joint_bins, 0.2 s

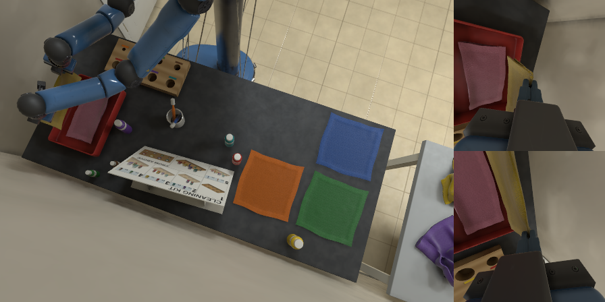R joints -38 48 69 -31 -109 -24, 633 74 198, 37 -33 -87, 66 -56 50, 4. L joints 8 50 65 22 -95 47, 763 224 198, 37 -33 -87, 66 -57 50, 5. Torso joints 627. Base. Camera 234 805 1188, -7 -16 -98, -92 40 0

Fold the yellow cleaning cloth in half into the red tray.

128 128 128 128 128 128 0 128 128 128 128 128 128 0 128 128 128 128
